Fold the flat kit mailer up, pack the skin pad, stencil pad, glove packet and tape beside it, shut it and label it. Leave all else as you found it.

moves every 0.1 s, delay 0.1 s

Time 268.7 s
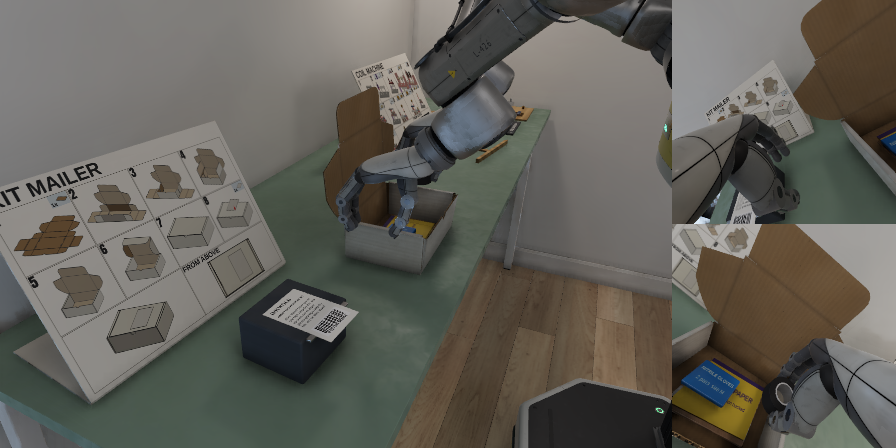C526 R540589497499600502411498546042t514521634i525578636m507578636r489571631e590493554 L513583428486599505595515471048t513482634i525417635m507417635r488416631e563483352

Rt500518496
R502499502t500518497
Rt500517497
Rt500517497
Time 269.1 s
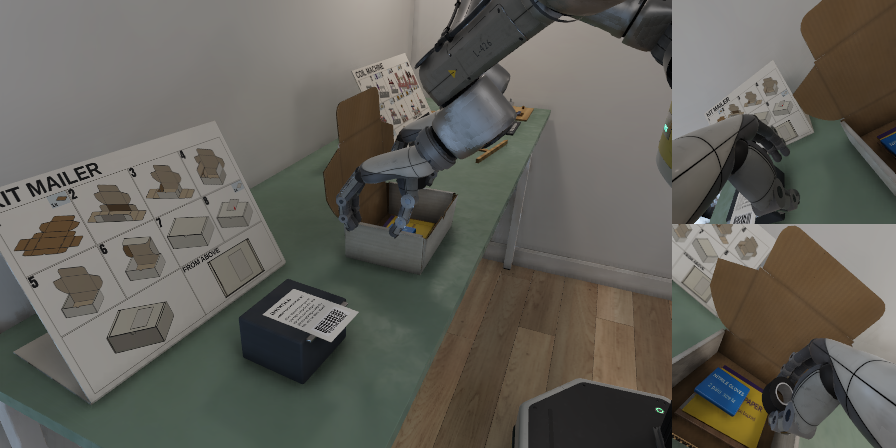C526 R537589494498600501410498544042t514521634i525578636m507578636r489571631e589494552 L513583429486599505595515471048t513482634i525417635m507417635r488416631e563483352

R500510501t500518496
R499528502t500518496
R498542502499500500500t500518496
R499545501t500518497
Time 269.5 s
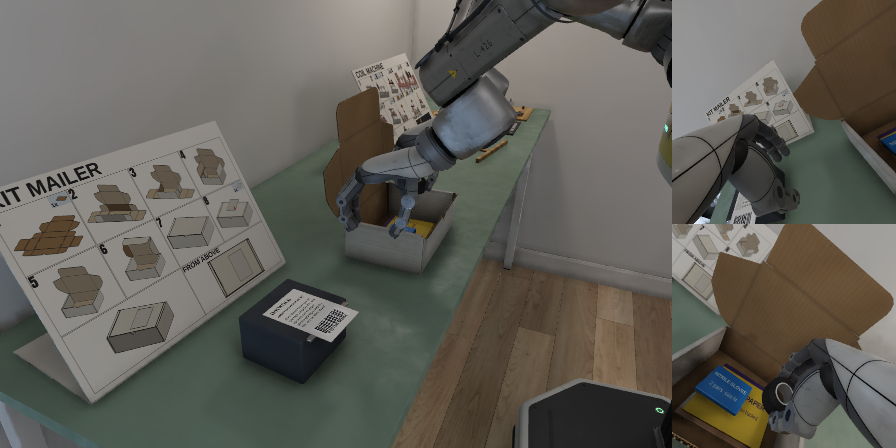C526 R537594494498600501410498544042t514521634i525578636m507578636r489571631e588498551 L513583428486599505595515471048t513482634i525417635m507417635r488416631e563483352

R500539501t500518497
R501529501t500518497
R502518500t500518497
Rt500518496
